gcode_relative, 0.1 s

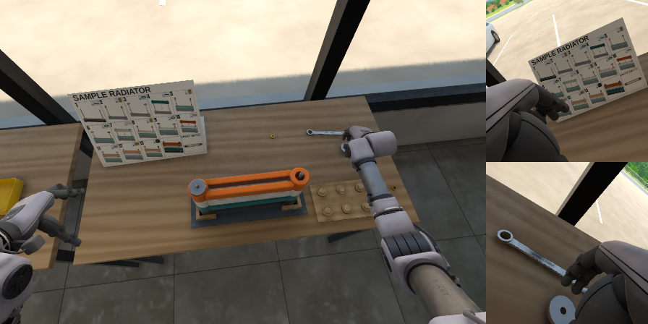R 536 -543 70, 0 0 -100, 90 -43 0, 60, tips 15 10 124, 24 85 125, 5 84 125, -11 40 67, -27 38 60. L 450 311 336, 0 -20 -98, -100 0 0, 96, tips 15 12 123, 26 -105 124, 5 -106 125, -16 -106 122, -40 -102 103. Base. Head -17 64. Camera 219 -18 874, 42 -13 -90, -30 -96 0

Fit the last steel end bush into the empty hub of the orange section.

T1 G91 G1 X3.7 Y-8.0 Z-7.3
